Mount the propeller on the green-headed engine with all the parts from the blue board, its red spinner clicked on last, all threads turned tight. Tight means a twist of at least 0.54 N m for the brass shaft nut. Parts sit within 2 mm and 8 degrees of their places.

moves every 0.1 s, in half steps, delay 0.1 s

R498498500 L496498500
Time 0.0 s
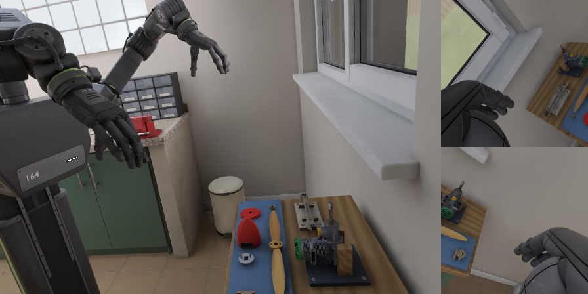C518 R451540366500600500587500450080t513490603i518589604m503590605r489590602l476588586e359495349 L488519468500600500413500550080t513510603i518411604m503410605r489410602l476412586e428491542

B503498503
B510494511
B520488522
R500504494 B531482532
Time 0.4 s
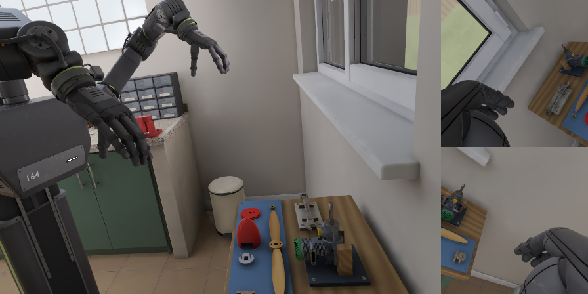C518 R454539366500600500587500452080t513490603i518589604m503590605r489590602l476588586e362495347 L488519469500600500412500548080t513510603i518411604m503410605r489410602l476412586e428491542

B540477541
B547473549
B553470555
B557468559
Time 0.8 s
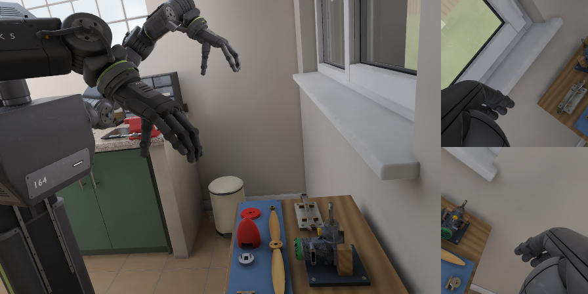C518 R472540363500600500592500461080t513490603i518589604m503590605r489590602l476588586e384495335 L496519468500600500408500539080t513510603i518411604m503410605r489410602l476412586e428491535

B558468561
B557468560
B555470557
B550472552
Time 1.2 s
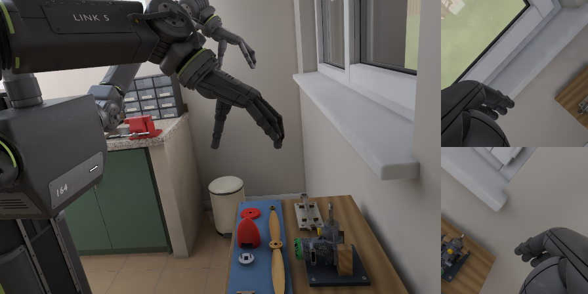C518 R506540363500600500598500480080t513490603i518589604m503590605r489590602l476588586e420495320 L509519471500600500402500520080t513510603i518411604m503410605r489410602l476412586e429491525

B543475546
B535479537
B526485528
L494498504 B516491517
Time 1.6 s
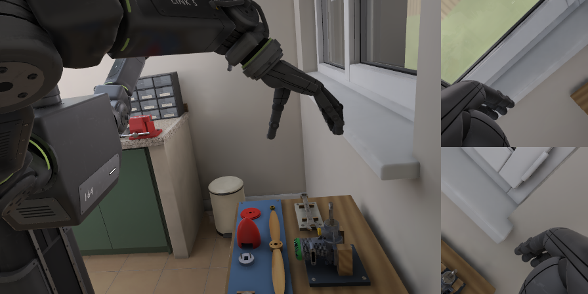C518 R527540367500600500600500492080t513490603i518589604m503590605r489590602l476588586e449495313 L517519475500600500400500508080t513510603i518411604m503410605r489410602l476412586e430491518

hold
hold
hold
hold
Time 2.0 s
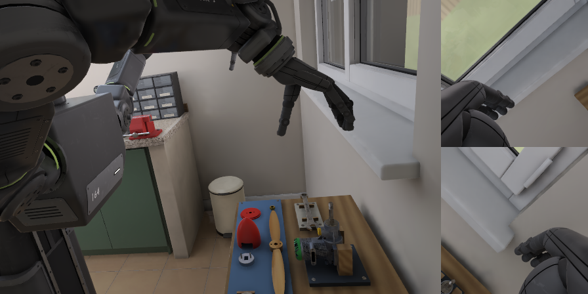C518 R530540369500600500600500494080t513490603i518589604m503590605r489590602l476588586e456495312 L517519476500600500400500506080t513510603i518411604m503410605r489410602l476412586e430491517

hold
hold
hold
hold
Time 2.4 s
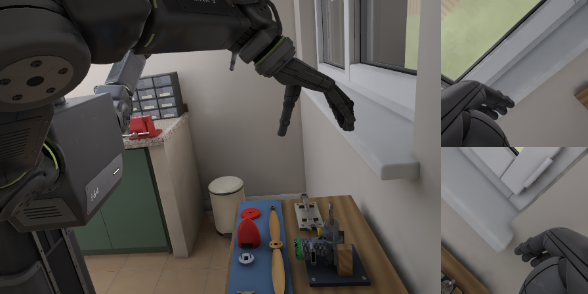C518 R531540369500600500600500494080t513490603i518589604m503590605r489590602l476588586e456495312 L518519476500600500400500506080t513510603i518411604m503410605r489410602l476412586e431491516

hold
hold
Ri501500500r500489501l500497502
Rm501500500r500467495l501480506
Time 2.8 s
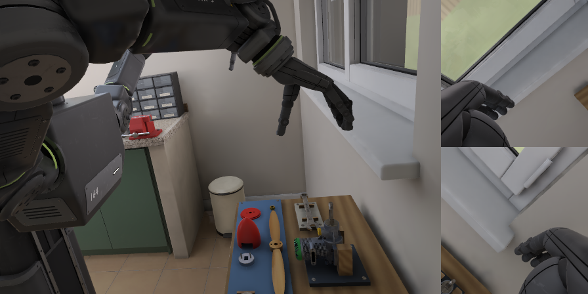C518 R530540369500600500600500494080t513490603i518589604m503590605r489590602l476588586e456495312 L517519476500600500400500506080t513510603i518411604m503410605r489410602l476412586e431491516

Ri502500500m502500500r501448473l505453495
Rr502456458l506449471
Rr502478460l504467461
Rl501491469
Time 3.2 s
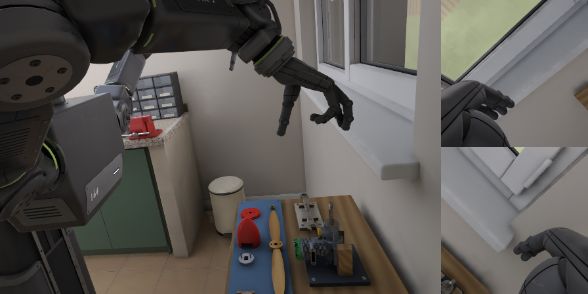C518 R530540369500600500600500494080t513490603i520589604m505590605r491538579l481542582e456495312 L517519476500600500400500506080t513510603i518411604m503410605r489410602l476412586e431491516

Rl500500489
Rt500501500i500497501m500499500r500500497l500501495
R490516503500498500500t500506501i500491501m500493500
R475538509500496500500t500511501i500486501m500488500
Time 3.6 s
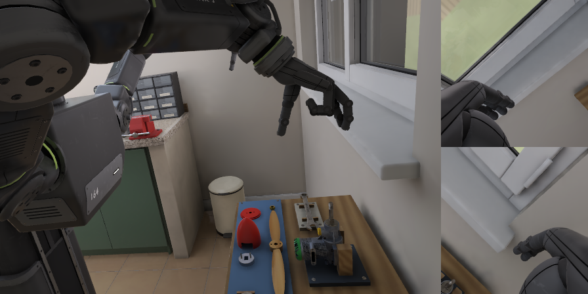C518 R530540369500600500600500494080t513490603i520587605m505589605r492534556l482533551e456495312 L517519476500600500400500506080t513510603i518411604m503410605r489410602l476412586e431491516

R459568516500494500500t500515501i500488500m500488500
R447590521500490500500t500513500i500490500m500488500
R439604525500490500500t500505500i500496500m500495500e507522486
R434608526502488500500t500505500i500496500m500495500e511524491
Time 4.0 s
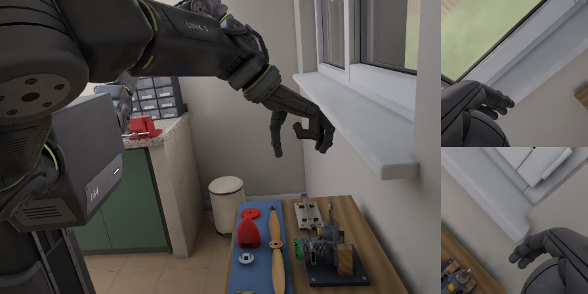C518 R524552372500600500600500498055t513506604i520572606m505574605r492534555l482533550e456498310 L517519476500600500400500506080t513510603i518411604m503410605r489410602l476412586e431491516

R432610526502488500500t500506500i500499500m500498500
R432610528500488500500t500501500i500501500m500499500
R434610528500488500500t500504500i500498500m500497500
R434612528500490502500t500499500i500499500m500498500e537542514
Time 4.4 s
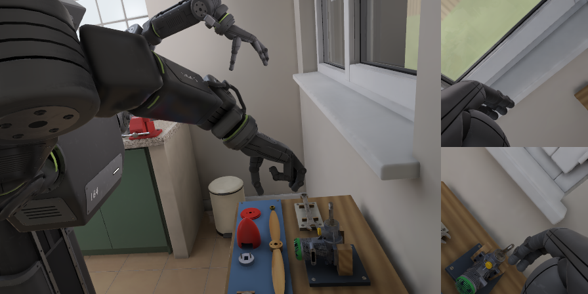C518 R513571376501600500600499505049t513509605i520571606m505572605r492534555l482533550e459502309 L517519476500600500400500506080t513510603i518411604m503410605r489410602l476412586e431491516

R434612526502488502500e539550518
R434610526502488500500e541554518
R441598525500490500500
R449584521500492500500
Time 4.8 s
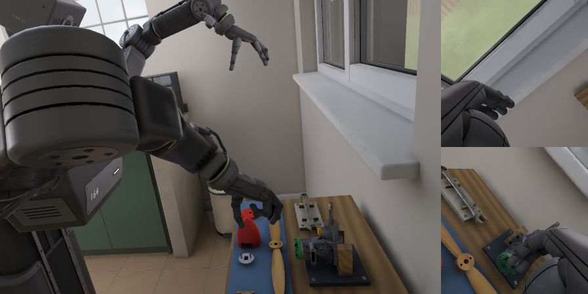C518 R503588381500600500599500511048t513509605i520570606m505570605r492534555l482533550e465510311 L517519476500600500400500506080t513510603i518411604m503410605r489410602l476412586e431491516

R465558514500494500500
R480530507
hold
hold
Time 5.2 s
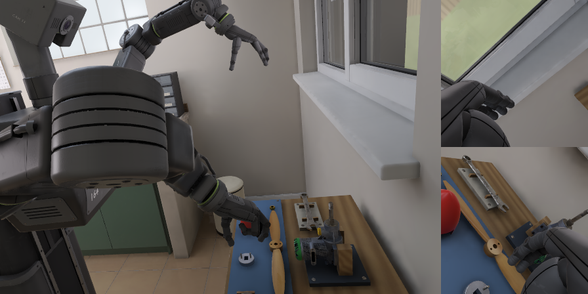C518 R497599384500600500599500515048t513509605i520570606m505570605r492534555l482533550e470518314 L517519476500600500400500506080t513510603i518411604m503410605r489410602l476412586e431491516

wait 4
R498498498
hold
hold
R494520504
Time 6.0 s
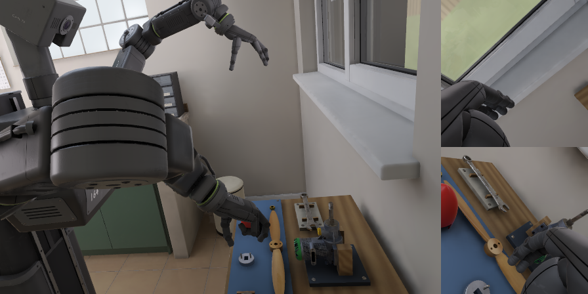C518 R496599384500600500599500515048t513509605i520570606m505570605r492534555l482533550e470518314 L517519476500600500400500506080t513510603i518411604m503410605r489410602l476412586e431491516

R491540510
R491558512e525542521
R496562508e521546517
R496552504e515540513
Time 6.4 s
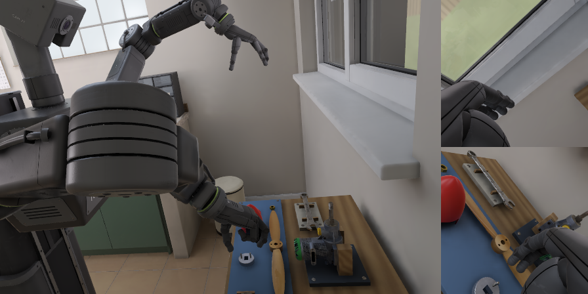C518 R496605385500600500599500515048t513509605i520570606m505570605r492534555l482533550e473522316 L517519476500600500400500506080t513510603i518411604m503410605r489410602l476412586e431491516

R496540500e510532507
Re506516504
R498510498
R498502498
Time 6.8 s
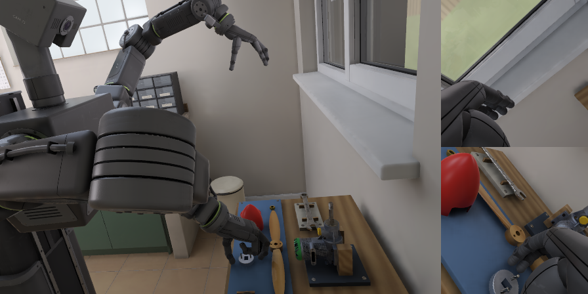C518 R495612386500600500599500515048t513509605i520570606m505570605r492534555l482533550e475528318 L517519476500600500400500506080t513510603i518411604m503410605r489410602l476412586e431491516

hold
hold
Rt500505500i500496500m500495500
hold
Ri500495500m500495500
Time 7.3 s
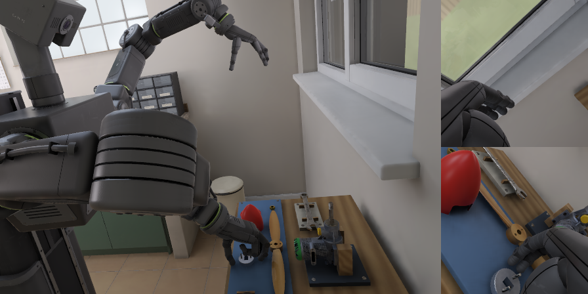C518 R495613385500600500599500515046t513510605i520569606m505569605r492534555l482533550e475528318 L517519476500600500400500506080t513510603i518411604m503410605r489410602l476412586e431491516

Rt500504500i500495500m500495500
Rt500504500i500494500m500495500
Rt500504500i500494500m500495500
Rt500504500i500494500m500495500
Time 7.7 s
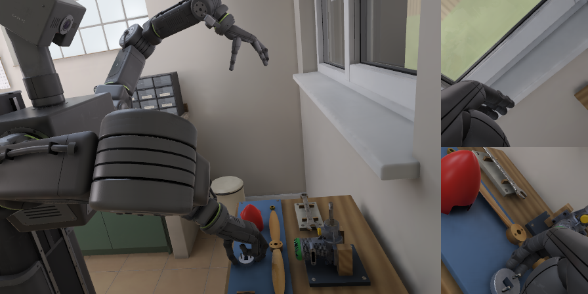C518 R495613385500600500599500515034t513515605i520562606m505562605r492534555l482533550e475528318 L517519476500600500400500506080t513510603i518411604m503410605r489410602l476412586e431491516

Rt500504500i500494500m500495500
Rt500499500i500499500m500495500
Rt500505499i500497499m500498499
Rt501513497i499494498m500496498r500501498l501500498
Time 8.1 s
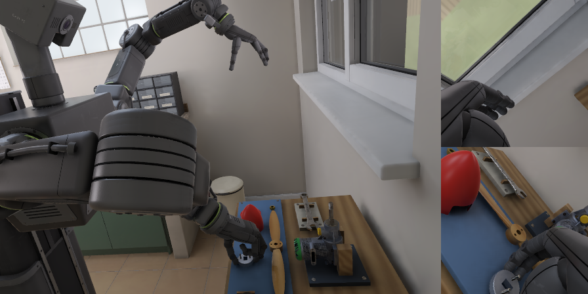C518 R495613385500600500599500515030t513515605i520559606m505557606r492534555l482533550e475528318 L517519476500600500400500506080t513510603i518411604m503410605r489410602l476412586e431491516

Rt501521495i499491498m500494497r500500497
R498496500i499491498m500493497
R498488500i499490497m500492497r500500498l501500498
R498476500t502518495m500491497r500500498
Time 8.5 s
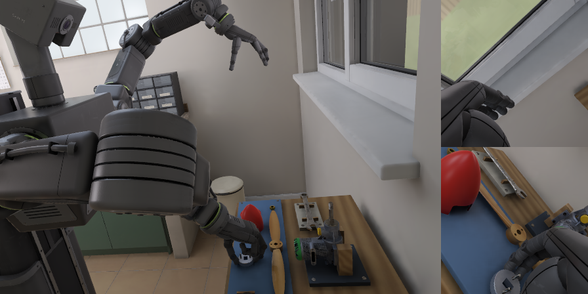C518 R495613386500600500599500515027t512518604i520558606m505558605r492534553l482533548e475528318 L517519476500600500400500506080t513510603i518411604m503410605r489410602l476412586e431491516

R498464498r500500498l500500498
R498464498r500500498l500500498
R498474498
Rr500500498l500500498e498486502
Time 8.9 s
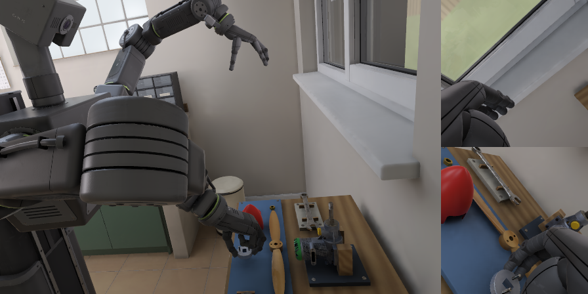C518 R495607385500600500599500515027t512518604i520558605m505558605r492534550l482533546e474525317 L517519476500600500400500506080t513510603i518411604m503410605r489410602l476412586e431491516

hold
hold
Rt503519495r500501499l500501499
hold
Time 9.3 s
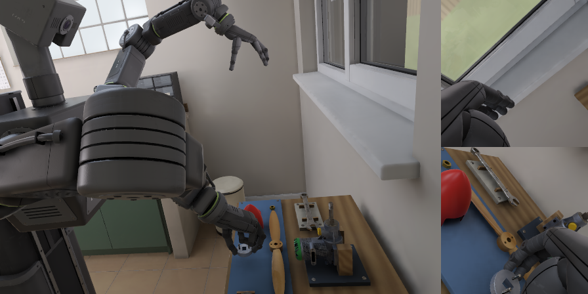C518 R496607385500600500599500515027t512518604i520558605m505558605r492534549l482533544e473523317 L517519476500600500400500506080t513510603i518411604m503410605r489410602l476412586e431491516

hold
R514482497
R532464494r499501499l500501499
R553442491500502500500
